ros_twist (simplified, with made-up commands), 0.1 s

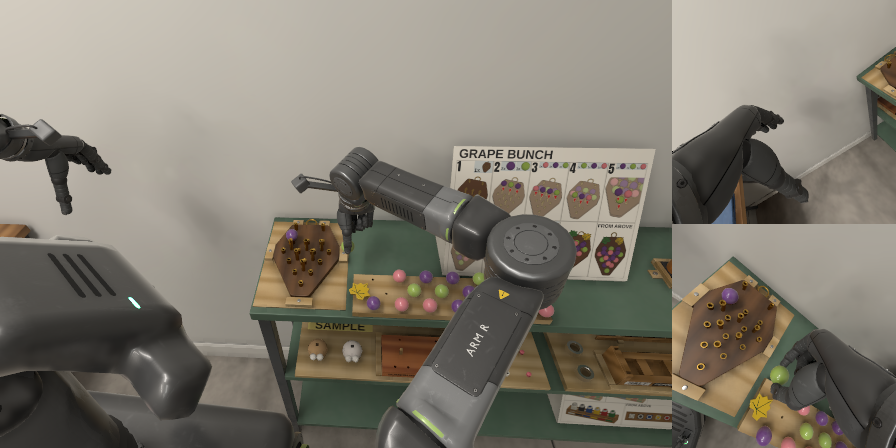R 535 -155 110, -32 -2 -95, 95 5 -32, 14, tips 15 26 124, 15 67 125, 7 43 67, -10 41 60, -21 40 54. L 466 332 289, 0 0 -100, -100 0 0, 96, tips 15 12 123, 21 -106 124, 4 -106 125, -13 -107 122, -28 -104 102. Base. Camera -26 -205 714, 71 10 -70, 11 -99 -2

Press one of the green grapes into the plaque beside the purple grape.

right_twist: {linear: {x: 0.127, y: 0.177, z: -0.001}, angular: {x: 0.00, y: 0.00, z: 0.00}}
right_gripper: {position: 0.000}
right_thumb: {thumb_x: 0.000, thumb_y: 0.000, thumb_z: 0.000}
right_index: {index_x: 0.000, index_y: 0.000, index_z: 0.000}
right_middle: {middle_x: 0.000, middle_y: 0.000, middle_z: 0.000}
right_ring: {ring_x: 0.000, ring_y: 0.000, ring_z: 0.000}
right_little: {little_x: 0.000, little_y: 0.000, little_z: 0.000}
left_twist: {linear: {x: 0.000, y: 0.000, z: 0.000}, angular: {x: 0.00, y: 0.00, z: 0.00}}
left_gripper: {position: 0.096}
left_thumb: {thumb_x: 0.000, thumb_y: 0.000, thumb_z: 0.000}
left_index: {index_x: 0.000, index_y: 0.000, index_z: 0.000}
left_middle: {middle_x: 0.000, middle_y: 0.000, middle_z: 0.000}
left_ring: {ring_x: 0.000, ring_y: 0.000, ring_z: 0.000}
left_little: {little_x: 0.000, little_y: 0.000, little_z: 0.000}
cmd_vel: {linear: {x: 0.000, y: 0.000}, angular: {z: 0.00}}
